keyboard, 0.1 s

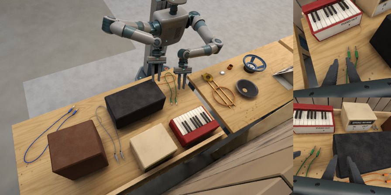R 140 952 765, 5 80 -60, -98 -8 -19, 32. L 354 1055 782, 8 84 -53, -99 0 -15, 26. Base. Camera 1168, 6 84 54, 100 -8 0

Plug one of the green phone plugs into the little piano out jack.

R> d2 f2 s1 e1 l1 x4 L> a6 f10 s2 e1
